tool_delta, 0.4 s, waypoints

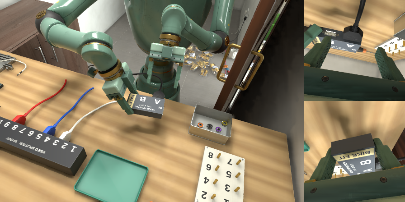R -34 496 444, 43 90 -8, 19 0 98, 66. L 63 457 504, -12 76 -64, 98 0 -19, 80. Camera 607, 4 74 67, 100 -6 0

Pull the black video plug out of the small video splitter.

R499500499500500500490 L499497523501498499500
